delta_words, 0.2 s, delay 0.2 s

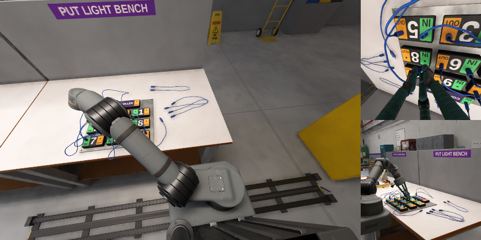R -303 626 453, 27 90 35, -54 44 -71, 16. Base. Head -8 55. Camera 714, 0 82 57, 100 0 0

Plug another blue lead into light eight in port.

R left 2 down 22 tipaway 0 close 10 B500500500 E499500
